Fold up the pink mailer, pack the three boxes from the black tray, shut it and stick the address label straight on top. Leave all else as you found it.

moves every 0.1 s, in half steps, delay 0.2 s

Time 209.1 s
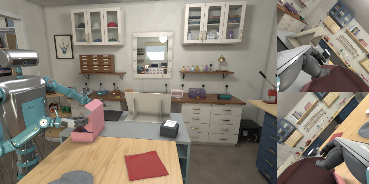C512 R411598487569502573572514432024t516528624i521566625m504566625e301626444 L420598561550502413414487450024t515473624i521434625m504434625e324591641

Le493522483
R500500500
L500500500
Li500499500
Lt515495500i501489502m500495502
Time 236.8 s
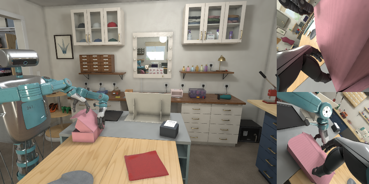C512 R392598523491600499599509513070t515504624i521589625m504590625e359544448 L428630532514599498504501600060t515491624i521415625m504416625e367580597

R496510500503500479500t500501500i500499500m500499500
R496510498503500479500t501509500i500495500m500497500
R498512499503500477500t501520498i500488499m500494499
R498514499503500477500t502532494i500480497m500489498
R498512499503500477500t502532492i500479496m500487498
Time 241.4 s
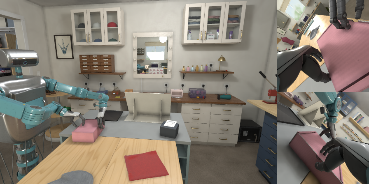C512 R385626526530595503595469511038t516521624i521573625m504574624e356576449 L428630532514599498504501600060t515491624i521415625m504416625e367580597

R510436429500502504500t500496501i500505501e493454428 L505406522495486502500t500488500i500512500m500512500
R521468408498504508500e480462410 L492420539492476503500t500489500i500511500m500507500e488470565
R528488398498504508500e466472401 L483434552489470504500t500497500i500505500m500505500
R528494398500504509500t500499500e458476404 L478446554489468504500t500497500i500503500m500504500
R527496395500504509500e451476409 L475452555489466504500t500497499i500503499m500502499
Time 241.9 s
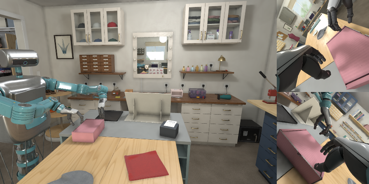C512 R388615509526597503596474510045t515517625i522576626m504577625e354568435 L428611538513599495491506599033t515478625i521430625m504428625e367574605

R527496395498504508500e448476416 L477452556488466505500t501487497i500509498m500504498
R529496396498504508500e444478423 L477452556487468505500t500498500i500501500m500501500
R529498396500504509500e440480431 L475452555487468503500t501492499i500504500m500503500
R529498396500504509500e441480440 L476452553489466504500t500505501i500495501m500499501
R527498395498504508500e444482450 L476450553489468504500
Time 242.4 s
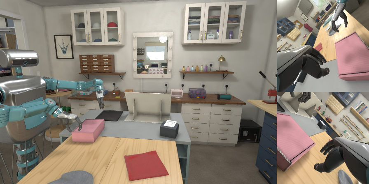C512 R395615481518598502598482507045t515516625i522576626m504577625e341562411 L421598552513599489461515591021t515471623i521435625m504433625e358570625

R527498395498504508500e446486456 L477448547487468500500
R530498394500504509500e454484466 L480446541485470495500m500499500
R532506398500504509500 L480444532485472490500
R536516400499504506500 L481442526485472486500
R538532405499506506500 L483444521484474483500
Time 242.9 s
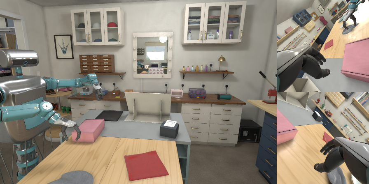C512 R403614453510599501599490503045t515516625i522576626m504577625e326558398 L415584564519596481437526573027t515474624i521432625m504432625e345565639

R541542411499506506500 L484442519485476481500
R543546412499504506500 L484444519485476481500
R543548412499504506500 L482442518485474481500
R545548413500504504500e522510515 L483444516485474481500
R541544420500504504500 L486448515486476484500
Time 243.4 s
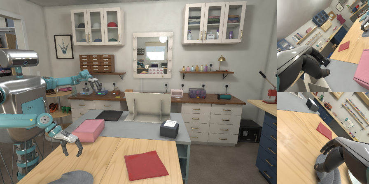C512 R413624428504600500600496499045t515516625i522576626m504577625e323559396 L412568570539588475428547551028t515475624i521432625m504432625e333560647

R526526451 L490468511492486489500
R509510482 L496488505497494496500
hold
hold
R500522500
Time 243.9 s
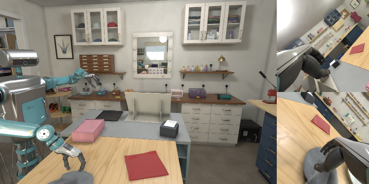C512 R420631415501600500600499497045t515516625i522576626m504577625e328562399 L409559572551582475427557537028t515475624i521432625m504432625e327557650

R500544500
R499544502
R500530500
R500522500 L500500500
R500520500
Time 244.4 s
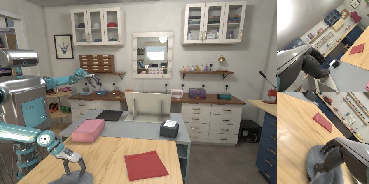C512 R420639415501600500600499497045t515516625i522576626m504577625e329565400 L409559572551582475427557537028t515475624i521432625m504432625e327557650

Ri499501500
Rm500501500
hold
Rt500501500
R499508502i500502500m500502501
R498508513
R500508527
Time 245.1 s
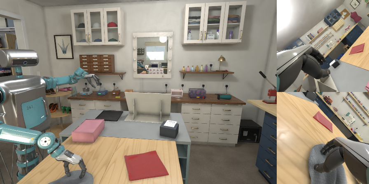C512 R420641415501600500600499497046t515516624i521577625m504577625e330566401 L409559572551582474427557537028t515475624i521432625m504432625e327557650

R500510545
R500510560t502501500e516500512
R500508569i501500500m501501500
R501508570
R501510570t503500500
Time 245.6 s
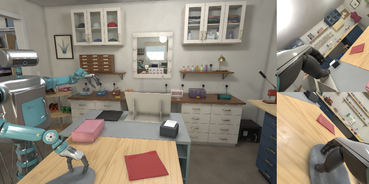C512 R421641425502600500600498497047t513517624i521578625m504578625e331566402 L409559572551582474427557537028t515475624i521432625m504432625e327557650

R500508569
R499508571t504500500
R500508569m500500501
R500508569i500499500e525506526
R499508571e526504528
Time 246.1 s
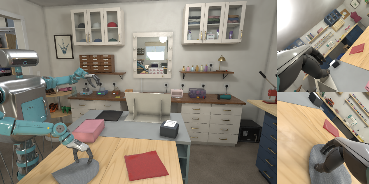C512 R421641442502600500600498497046t515517624i521578625m504578625e336568407 L409559572551582475427557537028t515475624i521432625m504432625e327557650

R500508569e527508531
R500508569t502499501e526510533
R500508569
R500508569
R499510571
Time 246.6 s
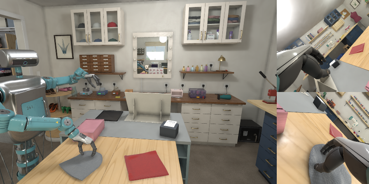C512 R422641459502600500600498497046t516516624i521577625m504578626e343569414 L409559572551582475427557537028t515475624i521432625m504432625e327557650

R498510568
R498510555m500499500
R499510538t502501500i499500500
R498508521
Rm500501500
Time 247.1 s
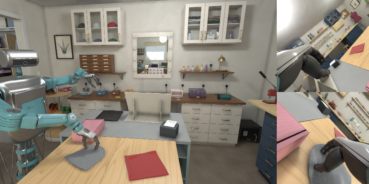C512 R422641475501600500600499497046t515516625i521577625m504577625e349572424 L409559572551582475427557537028t515475624i521432625m504432625e327557650

Rt501500500
hold
R498510504500502500500i501500500
R499508511500508500500
R498508517500514500500t502500499e510502521
R497508523500518500500
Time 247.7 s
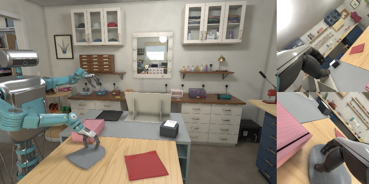C512 R422641477502600500600498494046t514516625i521577625m504577625e349572426 L409559572551582474427557537028t515475624i521432625m504432625e327557650

R498502521500518500500
R497464514
R495422502t501502501i500497500m500498500
R486396488501494498500t499507501i500492500m500492500e492444462
R473398478500490496500t499501501i500498500m500498500e481442448
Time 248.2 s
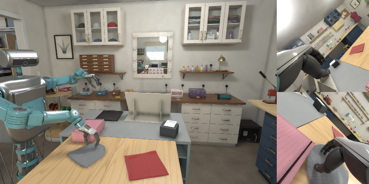C512 R421633481502600500599498484046t516517624i521577625m504577625e351569428 L409559572551582474427557537028t515475624i521432625m504432625e327557650

R466404470499486493500t500513498i500492499m500495499e468448438
R460408465500482491500t500502500i500498500m500498500e457454432
R457408461502480492500t500504500i500496500m500495500e448456430
R454410462502480492500t499501501i500497501m500496501e443460434
R454410462500480491500t500503500i500498500m500499500e441464440
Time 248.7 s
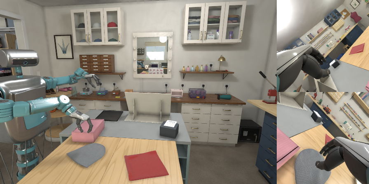C512 R413609474508600501600492496030t516525624i521569625m504571625e345558415 L409559572551582474427557537028t515475624i521432625m504432625e327557650

R455410460500480491500t501517495i499489497m500495498e436468444
R457408461500480491500t500501500i500499500m500498500e433466449
R456408463502480492500
R454410462502480492500
R457410461501480489500i500502500
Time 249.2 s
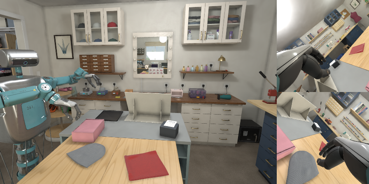C512 R402585463517598503598483514017t516533623i521563625m504566625e329548400 L409559572551582474427557537028t515475624i521432625m504432625e327557650

R457410461501482489500
R458416464502482492500
R474446476500488496500
hold
hold
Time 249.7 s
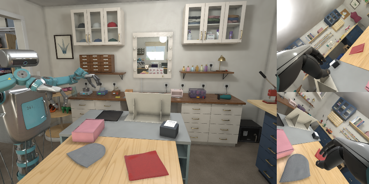C512 R391562454525596508592474530024t515527625i521566625m504566625e311544391 L409559572551582474427557537028t515475624i521432625m504432625e327557650

hold
hold
hold
R500500500 B500501499
B498505498
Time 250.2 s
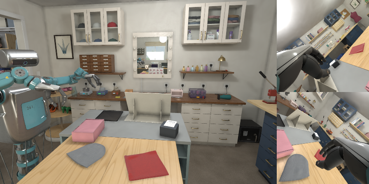C512 R390561453525597508592474530024t515527625i521566625m504566625e310544390 L409559572551582474427557537028t515475624i521432625m504432625e327557650

B496510496
B495515493
B493520490
B491525487
B490529485
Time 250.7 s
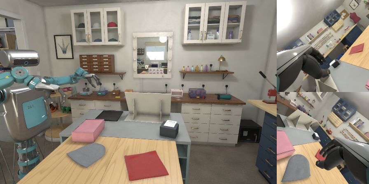C512 R388561457525597508592474529024t515527625i521566625m504566625e307544394 L409559575551582474427557538028t515475624i521432625m504432625e328557654

B488534483
B487538481
B486542479
B484546477
B483550475
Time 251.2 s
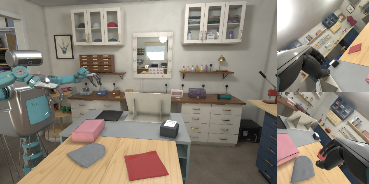C512 R380561469525597506594474523024t515527625i521566625m504566625e296544410 L408559586549582470430557543028t515475624i521432625m504432625e332557668

B482554473
B481557472
B480559471
B480562470
B479564468
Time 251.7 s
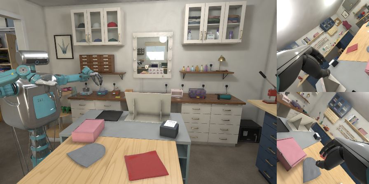C512 R368561489526597503596474513024t515527625i521566625m504566625e279544438 L408559603546582466435557550028t515475624i521432625m504432625e341557692

B478566467
B478567467
B478568466
B477569466
B477569466
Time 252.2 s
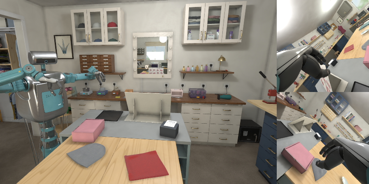C512 R357561516526597500597474501024t515527625i521566625m504566625e262544476 L411559623541582460441557557028t515475624i521432625m504432625e355557720

B477569466
B478568466
B478568466
B478567467
B478565468
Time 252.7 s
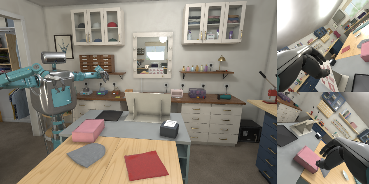C512 R348561545526597497596474488024t515527625i521566625m504566625e249544518 L416559645535582455449557565028t515475624i521432625m504432625e373557748

B479562469
B480560470
B481558471
B482555472
B483552474
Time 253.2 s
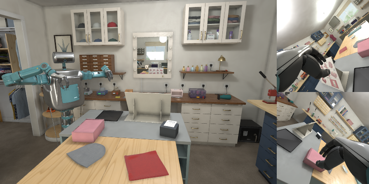C512 R344561573525597494594474477024t515527625i521566625m504566625e243544559 L424559663530582451458557570028t515475624i521432625m504432625e394557771

B484548476
B485544478
B486540480
B487536482
B489531485
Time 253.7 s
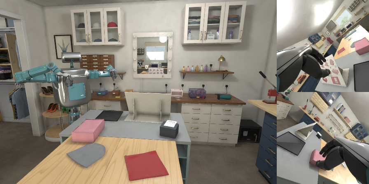C512 R344561596524597491591474467024t515527625i521566625m504566625e241544596 L432559678525582448465557574028t515475624i521432625m504432625e415557790

B491526487
B492522489
B494517491
B496512494
B498507497
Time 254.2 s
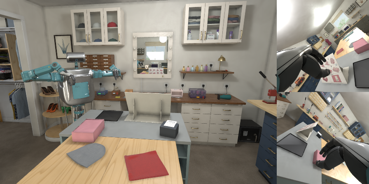C512 R344561607524597490589474463024t515527625i521566625m504566625e241544610 L436559685522582447468557576028t515475624i521432625m504432625e424557797

hold
B501503498
B503507496
B505512494
B507516493
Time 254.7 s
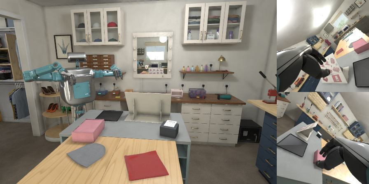C512 R344561609524597490589474462024t515527625i521566625m504566625e242544614 L437559685522582447469557576028t515475624i521432625m504432625e427557798

B508520490
B510524488
B512528486
B514532484
B516536482
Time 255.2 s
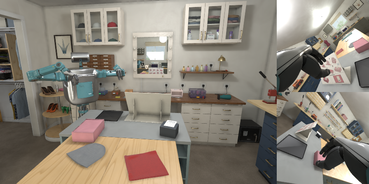C512 R351561611524597489587474459024t515527625i521566625m504566625e248544620 L446559684520582446472557577028t515475624i521432625m504432625e439557798

B518539481
B520542479
B521546477
B522549475
B523551474
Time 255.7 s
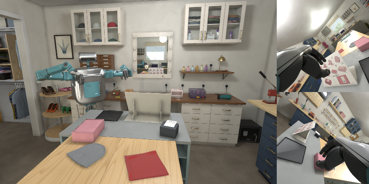C512 R366561615523597487584474452024t515527625i521566625m504566625e265544633 L467559680515582445479557579028t515475624i521432625m504432625e471557793

B525554473
B526557472
B527559471
B528560469
B529562468
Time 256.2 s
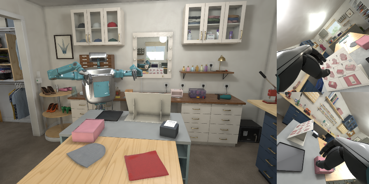C512 R385561619521597484578474443024t515527625i521566625m504566625e287544647 L493559673509582444487557581028t515475624i521432625m504432625e508557785

B530563468
B530565468
B531566467
B531566467
B531566466
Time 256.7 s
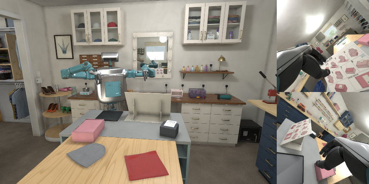C512 R405561620519597482571474435024t515527625i521566625m504566625e308544658 L518559661503582443496557582028t515475624i521432625m504432625e542557773

B531566466
B531567467
B531566467
B530565467
B530564468
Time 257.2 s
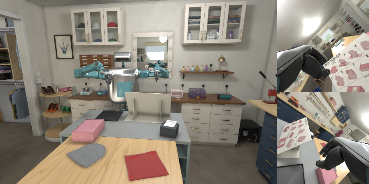C512 R429561619517597480562474426024t515527625i521566625m504566625e337544669 L547559645495582443507557582028t515475624i521432625m504432625e585557752

B529563468
B529561469
B528559470
B526558471
B525556472
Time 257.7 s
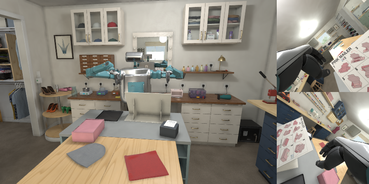C512 R451561614514597478552474419024t515527625i521566625m504566625e367544676 L571559626488582444517557580028t515475624i521432625m504432625e622557728

B524553474
B523549475
B522546476
B520544478
B518541480
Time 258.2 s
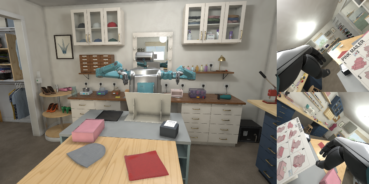C512 R469561609512597477544474414024t515527625i521566625m504566625e392544679 L590559608482582446525557578028t515475624i521432625m504432625e652557703

B516537482
B515533483
B513530485
B512526487
B510522489
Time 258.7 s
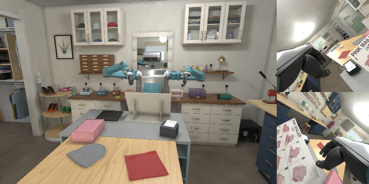C512 R481561604510597476537474411024t515527625i521566625m504566625e411544679 L601559594478582447531557576028t515475624i521432625m504432625e671557684

B508517491
B505513494
B503509496
B502505498
hold
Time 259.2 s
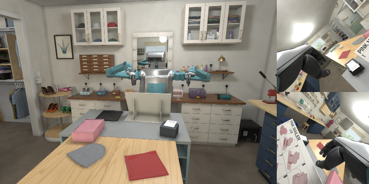C512 R487561601509597476534474410024t515527625i521566625m504566625e421544679 L607559587477582448534557575028t515475624i521432625m504432625e682557672

hold
hold
hold
hold
hold
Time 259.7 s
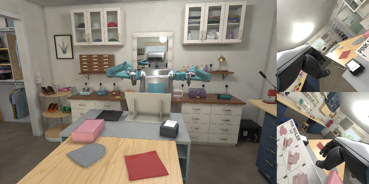C512 R488561601509597476534474410024t515527625i521566625m504566625e421544679 L607559587477582448534557575028t515475624i521432625m504432625e682557672

R500500500
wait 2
L480526472496504505500
L460552445492508507500
L449564431489510508500
L451562431488510510500
